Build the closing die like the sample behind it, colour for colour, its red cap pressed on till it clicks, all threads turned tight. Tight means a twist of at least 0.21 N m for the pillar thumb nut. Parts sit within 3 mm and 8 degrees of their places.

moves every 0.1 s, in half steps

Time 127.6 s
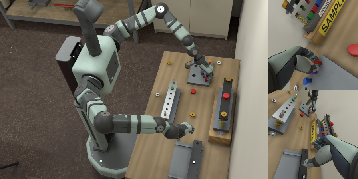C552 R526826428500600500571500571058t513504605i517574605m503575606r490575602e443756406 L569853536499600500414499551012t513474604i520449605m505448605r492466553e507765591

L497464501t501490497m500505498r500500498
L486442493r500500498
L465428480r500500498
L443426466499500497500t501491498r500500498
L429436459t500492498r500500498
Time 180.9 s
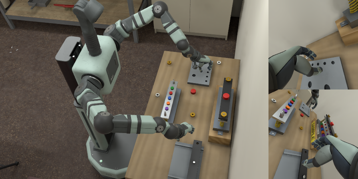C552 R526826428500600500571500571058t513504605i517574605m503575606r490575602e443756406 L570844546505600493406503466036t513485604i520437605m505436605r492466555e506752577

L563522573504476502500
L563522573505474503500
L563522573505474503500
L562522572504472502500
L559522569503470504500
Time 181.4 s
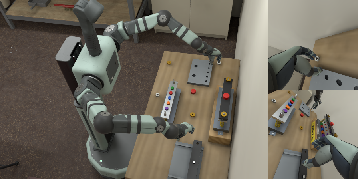C552 R526826428500600500571500571058t513504605i517574605m503575606r490575602e442756406 L588851566502600498418501443036t513485604i520437605m505436605r492466555e510765574

L552518561504470505500
L534510538504476502500
L516502517502486501500
L503496506500492500500
L496496503
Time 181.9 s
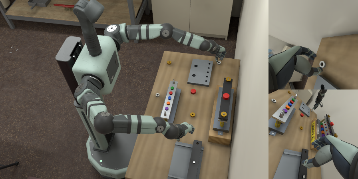C552 R526826428500600500571500571058t513504605i517574605m503575606r490575602e442756406 L595853573500600500428500430036t513485604i520437605m505436605r492466555e513779564

L495498502501500498500
hold
L496498503
hold
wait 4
L493498501
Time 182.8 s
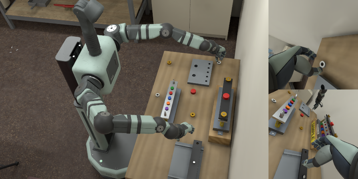C552 R526826428500600500571500571058t513504605i517574605m503575606r490575602e442756406 L595853573500600500428500431036t513485604i520437605m505436605r492466555e513779564

hold
hold
hold
L493520505
L492540507
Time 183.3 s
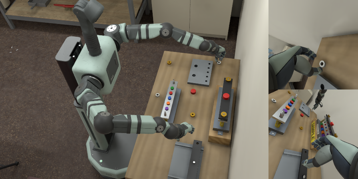C552 R526826428500600500571500571058t513504605i517574605m503575606r490575602e442756406 L594855573500600500428500431036t513485604i520437605m505436605r492466555e513780565

L493544505
L495536502
L495520502
hold
L495498502
hold
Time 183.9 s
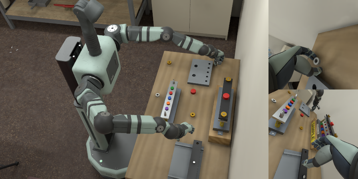C552 R526826428500600500571500571058t513504605i517574605m503575606r490575602e442756406 L594863574500600500428500431036t513485604i520437605m505436605r492466555e513786564

hold
Lt500499500i500501500m500502500
Lt500495500i500504500m500505500
Li500505500
Lm500505500
Lt500496500i500504500m500505500
Li500504500m500505500
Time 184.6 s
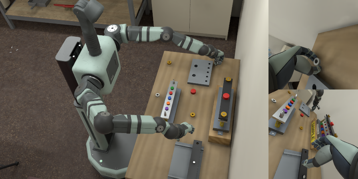C552 R526826428500600500571500571058t513504605i517574605m503575606r490575602e442756406 L594863574500600500428500431025t513480604i520442605m505443605r492466555e513786564

Lt500496500i500504500
Lt500501500i500499500m500501500
Lt500496499i500501500m500502499r500500499
Lt501491498i499504499m500505498r500500498
L495494502t501487497i499506499m500506498
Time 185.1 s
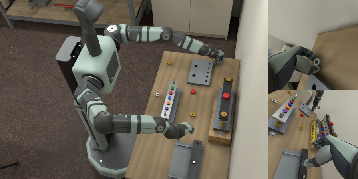C552 R526826428500600500571500571058t513504605i517574605m503575606r490575602e442756406 L594863574500600500428500431018t513476604i520445605m505447604r492466555e513786564

L489476499500502500500t501491498m500504499r500500497
L483454494500506500500t500491498m500504499
L463440481500510500500i499506499r500500498
L441434465500512500500t500492498r500500498
L429436454499514502500t501493498i500505499r500500498
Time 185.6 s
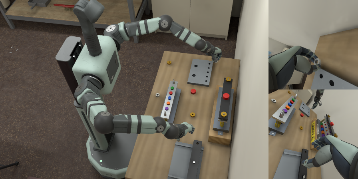C552 R526826428500600500571500571058t513504605i517574605m503575606r490575602e442756406 L588853570500600500424501435016t513475604i520445605m505448605r492466552e511767571

L423444449499514502500t501494499i500504499m500503499r500500498e477422515
L422452446500514500500t501495499i500503499r500500498
L420456445499514502500t500496499m500502499r500499498
L418458444499514502500t500497499i500502499m500501500r500499499
L417460443499514502500i500501499r500499501
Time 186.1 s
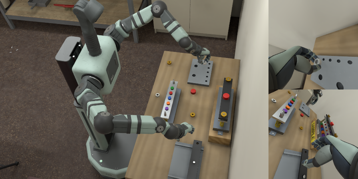C552 R526826428500600500571500571058t513504605i517574605m503575606r490575602e443756406 L565837554501600500415501447017t512476604i520446605m505448605r492465548e504748575

L416462441499514502500i500501500
L418464442502514501500t501495499i499502500m500502499
L418468442502514501500t501493499i499503500m500503499
L415470442499514502500t501494499r500500499
L413474442499514502500
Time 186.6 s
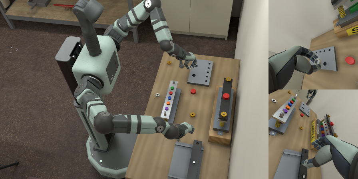C552 R526826428500600500571500571058t513504605i517574605m503575606r490575602e443756406 L543827537501600500409501459017t513476604i520445606m506448605r492465550e496737570

L413476442499514502500t501496499
L416482441499516502500t500497499i500502499m500502499r500500501e464470452
L420490445500516500500t500498500m500501500e464472448
L438504459500514500500t500498500r500501502e479488458
L459516474499512502500t500497500r500501502
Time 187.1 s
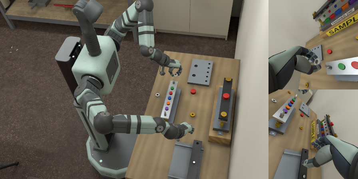C552 R526826428500600500571500571058t513504605i517574605m503575606r490575602e443756406 L522824522501600500404501472018t513477605i520445605m506448605r492465550e488729558

L480514490499508502500
Lt500497499i500501500
Lt500498499r500500501
hold
Lt500499500r500500502
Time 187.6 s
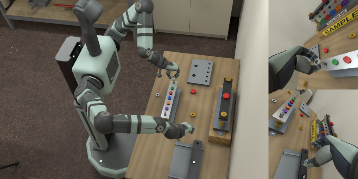C552 R526826428500600500571500571058t513504605i517574605m503575606r490575602e443756406 L519826521500600500403500476018t513477604i520445605m506447605r492466552e488730556

Lt501497500
Lt501496499r500500501
Lt501496499r500500499
Lr500500499
Lt500498500
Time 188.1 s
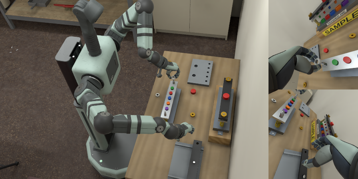C552 R526826428500600500571500571058t513504605i517574605m503575606r490575602e443756406 L519826521500600500403500476017t513476604i520445605m506448605r492466553e488730556

L499500502
L502500501r500500501
hold
hold
hold
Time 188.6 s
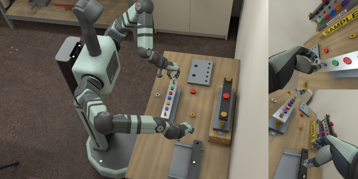C552 R526826428500600500571500571058t513504605i517574605m503575606r490575602e443756406 L520826520500600500403500476018t513477605i520445605m506448605r492466553e488730556

L500502504t500498500
L501504507499500502500r500500501
L500508504
L498514504t500499499
L496518503
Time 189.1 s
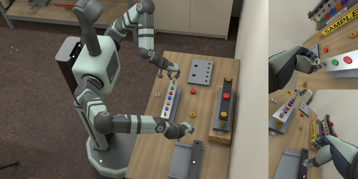C552 R526826428500600500571500571058t513504605i517574605m503575606r490575602e443756406 L520829521499600500403499476018t513477605i520445605m506448605r492466554e489731556

L497518501
L499518502
L498520504t500496500
L498520504t500495499i499502500m500502499r500500499
L498518504498500499500t500494499r500500498
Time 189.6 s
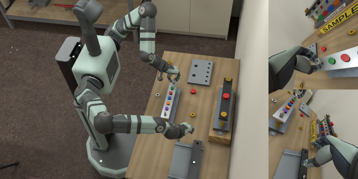C552 R526826428500600500571500571058t513504605i517574605m503575606r490575602e443756406 L520834521499600500403499476018t513477605i520445605m506448605r492466554e492734553

L498518504t500496499
L499518502t500497500m500501500
L499512502
L498508504t500498500i500501500r500500501
hold
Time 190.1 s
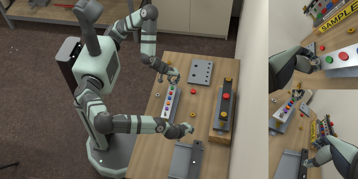C552 R526826428500600500571500571058t513504605i517574605m503575606r490575602e443756406 L520838521500600499403500476018t513477605i520445606m506448605r492466553e493737551

hold
Lr500500501
Lt500498499
Li500501500m499500500
Lt500499500i500501500m499500500
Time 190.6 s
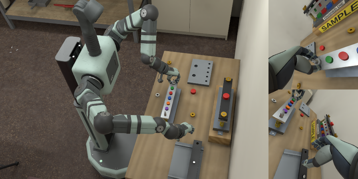C552 R526826428500600500571500571058t513504605i517574605m503575606r490575602e443756406 L520838521500600499403500476018t513477605i520445606m505448605r492466554e493737551

Lt500500501i500499500m500499500r500500499
Lt500501500
Lt500501500i500498500m501499500
Lt500502500m500498500
Lt500504500i500496500m500496500
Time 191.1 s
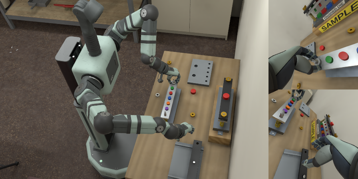C552 R526826428500600500571500571058t513504605i517574605m503575606r490575602e443756406 L520838521500600499403499476021t513479605i520443606m506446605r492466553e493737551

Lt500506500i500494500m500492500r500500501
Lt500507499i500493499m500491500r500500502
Lt500504499m500493500
hold
Li500499500r500500501
L499496502
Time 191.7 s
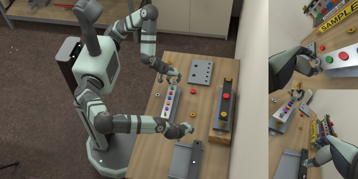C552 R526826428500600500571500571058t513504605i517574605m503575606r490575602e443756406 L520838521500600499403499476036t512485604i520436605m506437605r492466555e493737551

L497474501
L490452502
L466438500
L440440498
L420476494e465478480
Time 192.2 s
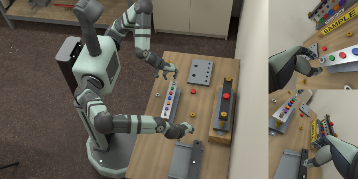C552 R526826428500600500571500571058t513504605i517574605m503575606r490575602e443756406 L513826520500600499403500476036t512485604i520436605m506437605r492466555e485728554

L411520494502498501500e481502445
L424560494
L442582495
L460592499
L476592503e524582427
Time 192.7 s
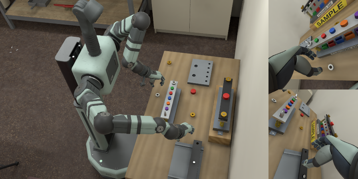C552 R526826428500600500571500571058t513504605i517574605m503575606r490575602e443756406 L495842518500600500403500475036t512485604i520436605m506437605r492466555e483737533

L487574503e535582455
L494550503e525560474
L496524503e511528488
hold
hold
